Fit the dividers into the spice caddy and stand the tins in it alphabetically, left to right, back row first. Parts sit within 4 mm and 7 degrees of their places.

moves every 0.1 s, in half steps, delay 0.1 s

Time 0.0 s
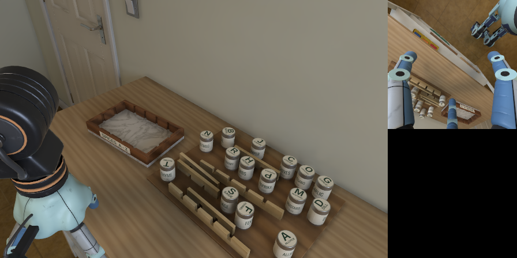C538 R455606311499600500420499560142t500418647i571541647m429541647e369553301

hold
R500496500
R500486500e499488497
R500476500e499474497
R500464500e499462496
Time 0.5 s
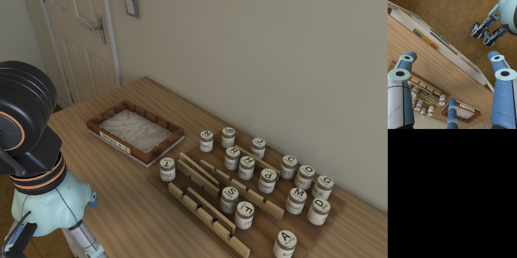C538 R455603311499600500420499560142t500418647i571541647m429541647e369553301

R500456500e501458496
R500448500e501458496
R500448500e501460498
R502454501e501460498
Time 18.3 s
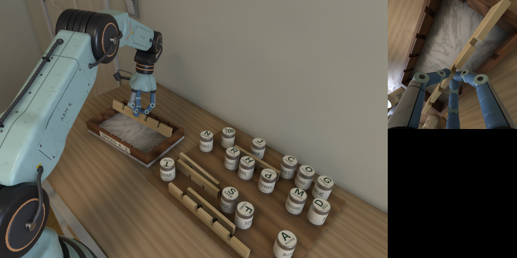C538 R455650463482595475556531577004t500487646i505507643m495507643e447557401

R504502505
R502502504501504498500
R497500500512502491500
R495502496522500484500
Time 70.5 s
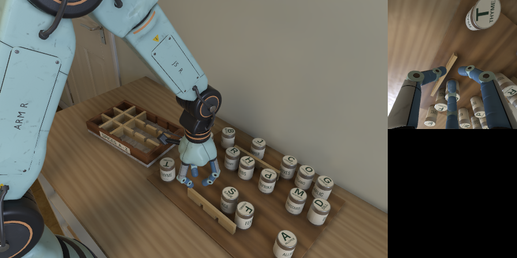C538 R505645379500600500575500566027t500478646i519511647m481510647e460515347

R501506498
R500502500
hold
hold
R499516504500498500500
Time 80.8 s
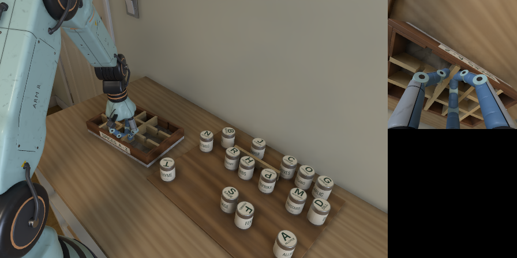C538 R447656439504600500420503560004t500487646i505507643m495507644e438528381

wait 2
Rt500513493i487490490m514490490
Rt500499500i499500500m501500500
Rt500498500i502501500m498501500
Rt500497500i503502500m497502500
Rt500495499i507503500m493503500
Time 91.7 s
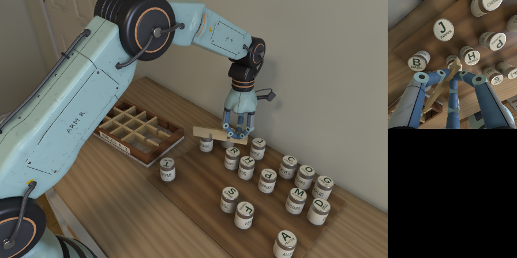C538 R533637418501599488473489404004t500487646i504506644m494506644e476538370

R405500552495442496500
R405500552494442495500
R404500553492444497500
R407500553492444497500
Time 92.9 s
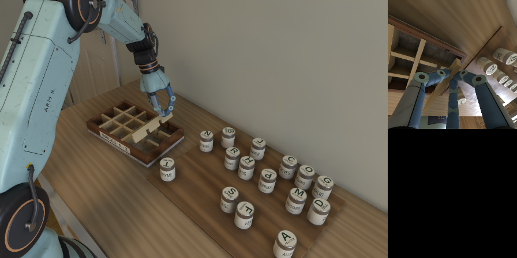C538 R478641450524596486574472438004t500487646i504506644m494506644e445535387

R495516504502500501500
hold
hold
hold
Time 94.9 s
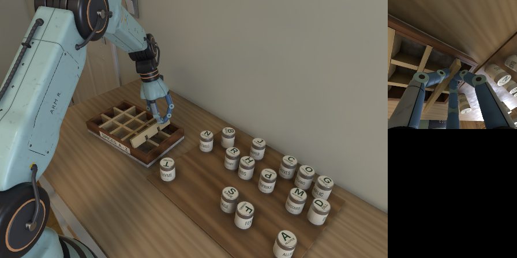C538 R476649451519597484576475440004t500487646i504507644m494506644e446540391

R496508502498496503500t500526484
R495508504499494502500
R495508504500494500500
R496508502500496503500
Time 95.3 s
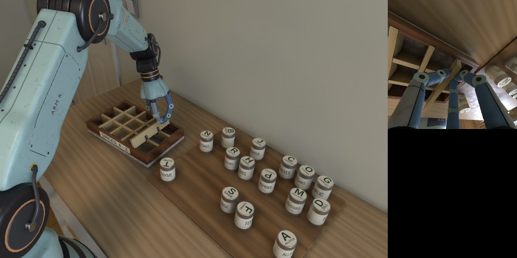C538 R476650452518597483578475443004t500487646i504507644m494507644e446542392

R501508498509498512500
R506506495516500522500
R510510493518502526500m525482477
R512510491518502526500
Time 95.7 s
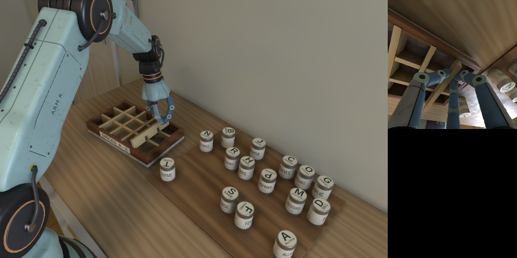C538 R476651452511599489581485443004t500487646i504507644m494507644e449540389

R509508494514502518500
R505508496510502510500
R504506498
hold
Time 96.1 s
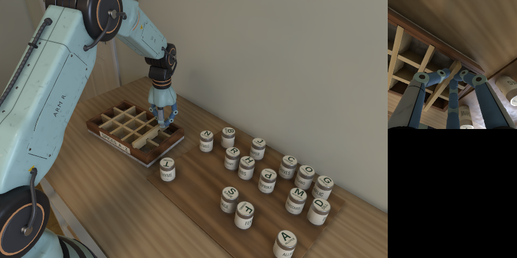C538 R477653451497600500581502441004t500487646i504507644m494507644e454538386

hold
R500502500
R498506499
R501508498
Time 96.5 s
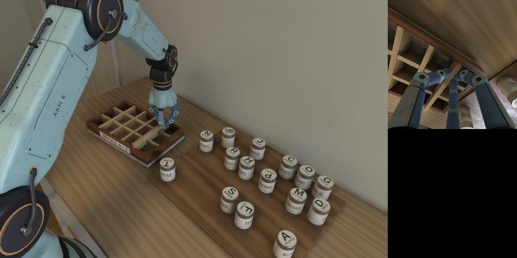C538 R477653451497600500580503441004t500487646i504507644m494507644e454538386

R503508500
R503510500
R501512498
R501510498
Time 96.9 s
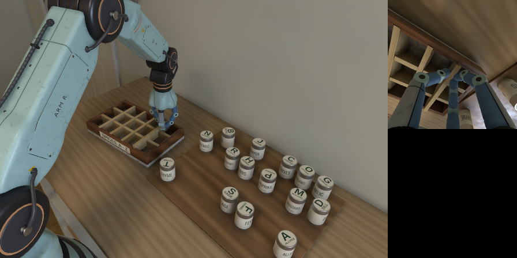C538 R478655451497600500581503441004t500487646i504507644m494506644e454539386

R501508498499500502500
R501506498
R501504498
hold
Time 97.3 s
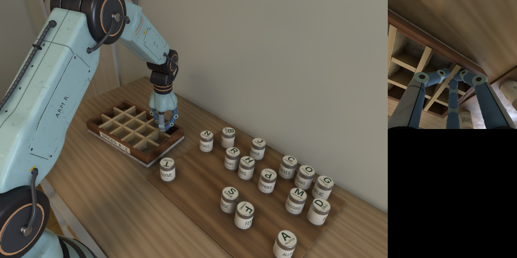C538 R477657451496600500580503441004t500487646i504507644m494506644e455540387

R501502498
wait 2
Rt500520488i480485483m520486484
Rt500507497i493495496m507495496
Rt500499500i501500500m499500500
Rt500497500i503502500m497502500
R500500500t500496500i504502500m496503500
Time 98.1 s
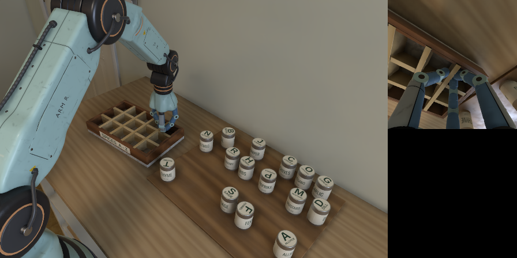C538 R478657451496600500580503441007t500484647i506507645m493507644e455540387

Rt500493499i509504500m492503501
Ri509503501m489504502
Rt500497500i511502502m487504504
Ri511502503m485504504
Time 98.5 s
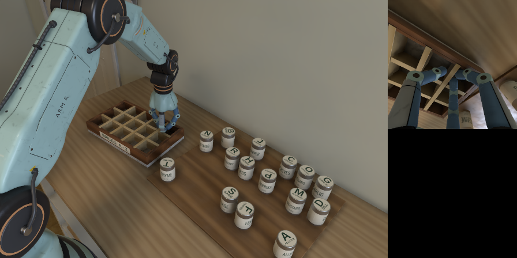C538 R478657451496600500580503441017t500478646i510510644m490509643e455540387

Ri512502504m484503505
Rt500501500i513502504m483503505
R498498499i514502504m483503505
R498488499i515503504m482504505
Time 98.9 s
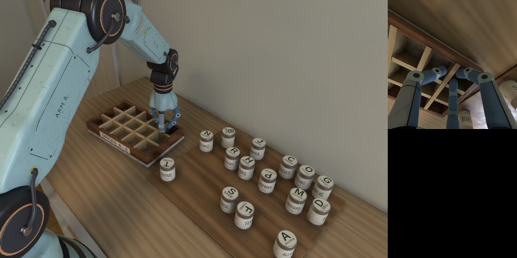C538 R478656451496600500581503441020t500478646i513510645m487510644e455540387

R498474499i514503504m483504505
R498462499m483503504
R498458499i503501501m491502502
R500464500i494499499m506499499
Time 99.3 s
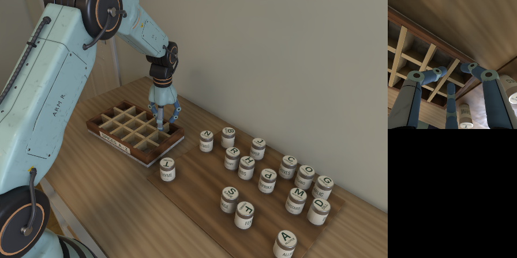C538 R477650451496600500580503441040t500478646i527512649m470513649e454537385

R502480501i492499498m511498498
Rm511498498
R500500500i496499499
hold
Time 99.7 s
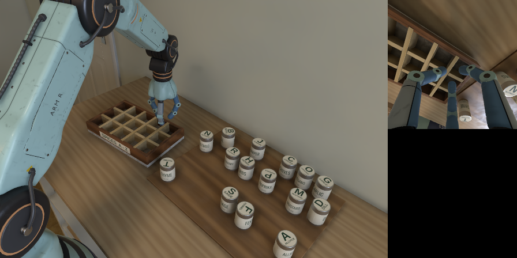C538 R478646451496600500580503441030t500478646i520511647m479512647e453535383

R500498500t500494500i504503499m496503499
R502492497500498500500t500488500i510506499m491505499
R506484492i510506500m491505500
R513478479501496498500
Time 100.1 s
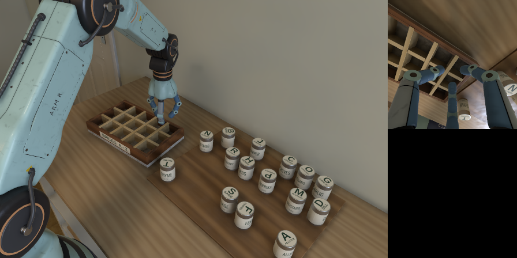C538 R478645450496600500581503441041t500471646i524514646m476514646e453534383

R523478465501492498500
R537482450500490500500
R546488437500490500500
R554494426498488499500
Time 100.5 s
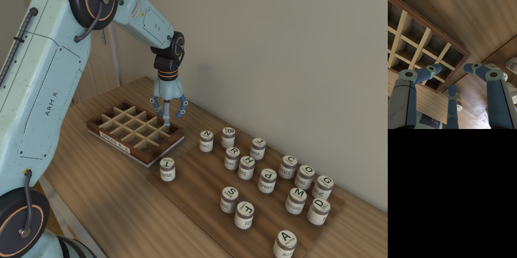C538 R484640441496600501584503446050t500467646i529517647m472516647e454530377

R559498417498486499500
R559500417500486500500
R560500415498486499500
R560500415500486497500
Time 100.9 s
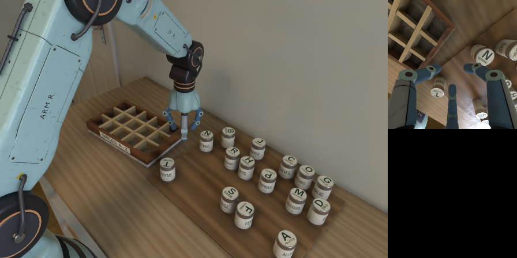C538 R497640423497600501589503455050t500467646i529517647m472516647e459524367

R561500413500484497500
R561500413498484499500
R563500415498486499500
R559502417498486499500
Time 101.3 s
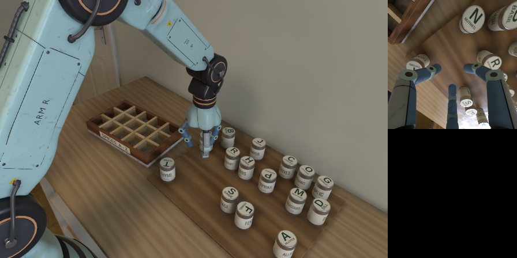C538 R510640404498600501594503466050t500467646i529517647m472516647e463521358

R560500415498486499500
R559500417500486497500
R560500415500486497500
R560500415498486499500
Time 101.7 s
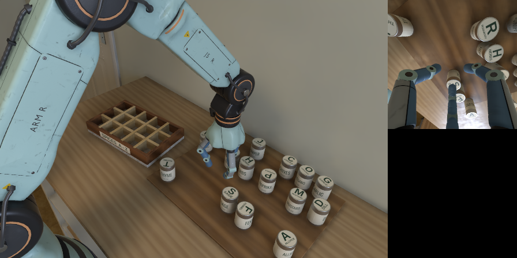C538 R523640385498600501597502476050t500467646i529517647m472516647e468520350

R562500416498486499500
R562500416498486499500
R561500413498486499500
R561500413498486499500
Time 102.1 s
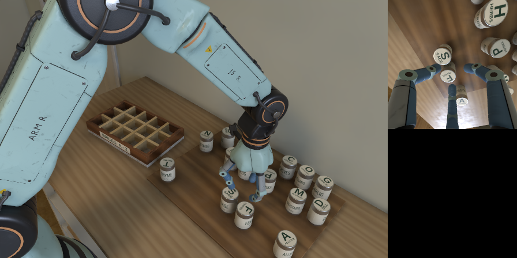C538 R538640364499600501599501488050t500467646i529517647m472516647e475521341

R559500417500486497500
R555502421500486497500
R549502429498488499500
R539502444498492499500
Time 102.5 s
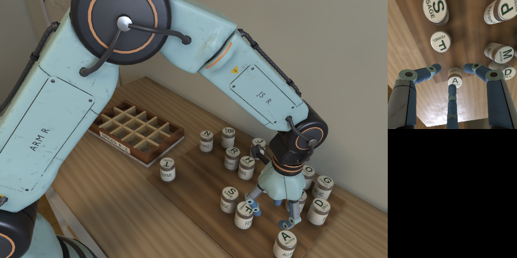C538 R548640349499600501600501498050t500467646i529517647m472516647e480524336

R529504457498494499500
R522504469498494499500
R513506482
R506504492
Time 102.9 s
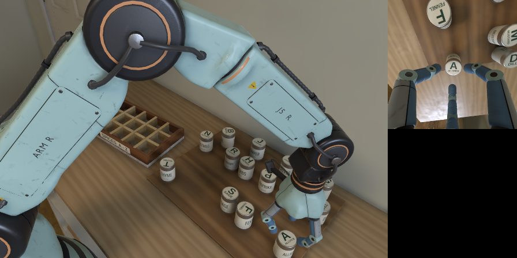C538 R554641340499600500600501503050t500467646i529517647m472516647e485526331

hold
R500500500
hold
R500502500
R500514503500496500500
R502528504500492500500
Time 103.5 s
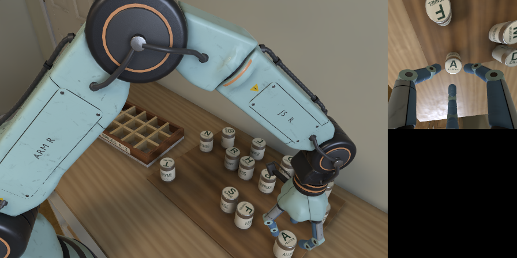C538 R555641339500600500600500503050t500467646i529517647m472516647e485527331

R502534501
R500532500
R500526500
R500520500
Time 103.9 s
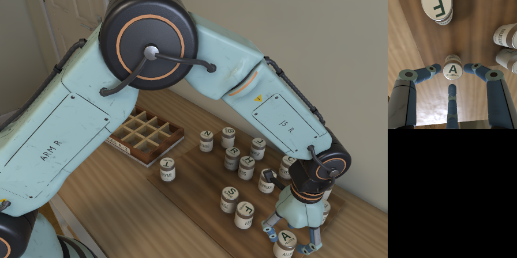C538 R555648340500600500600500506050t500467646i529517647m472516647e488530332

R500514500
R500508500
hold
hold
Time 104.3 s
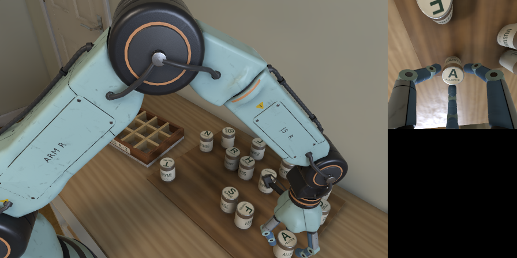C538 R555651340500600500600500506050t500467646i529517647m472516647e490531332

hold
Rt500505500i496497500m505497500
hold
Ri496497500
Rt500505500i495497500m505497500
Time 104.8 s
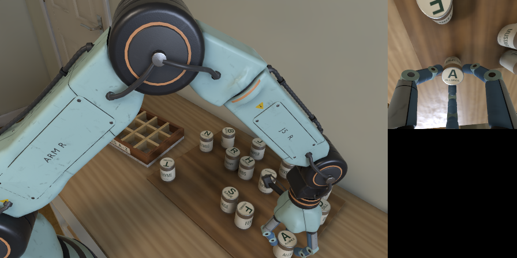C538 R555651340500600500600500506043t500471646i526515647m475514647e490531332

Rt500500501i499500500m505497500
Rt500502499i496498498m504498498
Rt500509496i487493494m512493494
Rt500516493i480488490m519489490
Rt500514495i483490493m516491493
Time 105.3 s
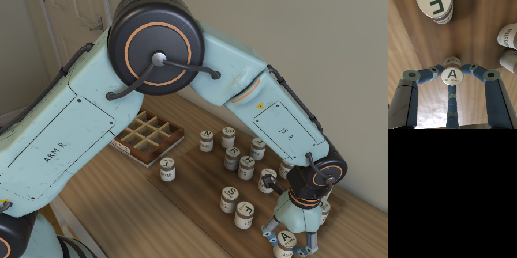C538 R555651340500600500600500506038t500472646i524514646m478513646e490531332

Rt500515494i482489492m518490491
Rt500516494i480488491m519489490
Rt500517493i479487490m520488489
R500494500
R500484500
R500470500
R500456500
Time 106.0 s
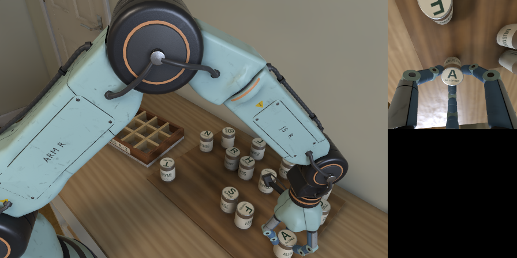C538 R555650340500600500600500506037t500472646i524514646m478513646e489531332

R498440503
R495426506
R479428525500506500500
R454448553500514500500
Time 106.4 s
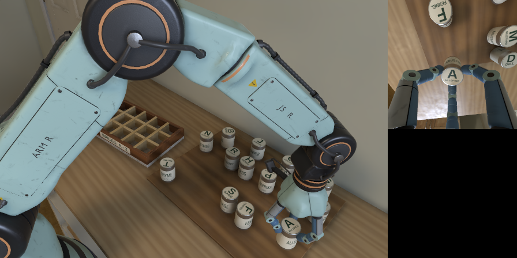C538 R555637341500600500600500506037t500472646i524514646m478513646e483525331

R438468574500518500500
R432484582500520500500
R430496585500520500500
R431500584502520501500
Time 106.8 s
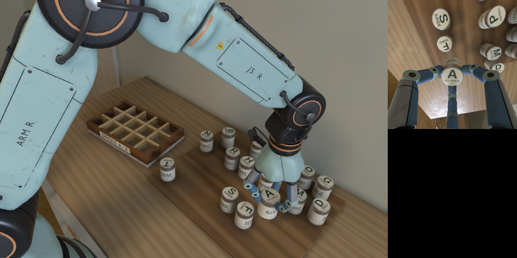C538 R541629357501600500600499492037t500472646i524514646m478513646e470517338

R431500584502520501500
R431500584502520501500
R431500584502520501500
R431500584502520501500
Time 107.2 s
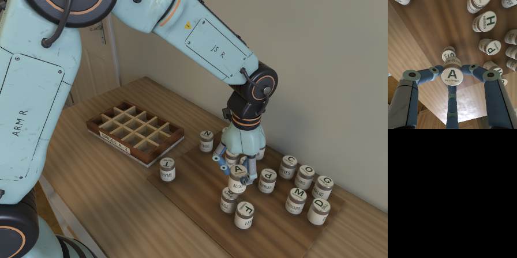C538 R528629374501600499598499478037t500472646i524514646m478513646e464515342

R428500584502520501500
R432500582502520501500
R431500584502520501500
R430500585502520501500
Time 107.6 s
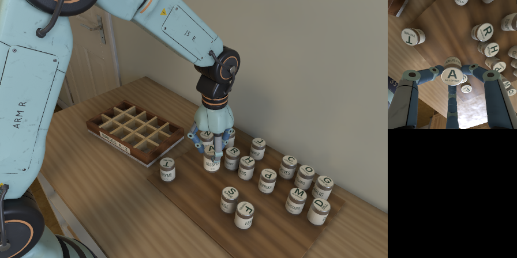C538 R513629392501600499593499464037t500472646i524514646m478513646e458514348

R431500584502520501500
R432500582502520501500
R431500584502520501500i480487490m519487490
R431498584502520501500
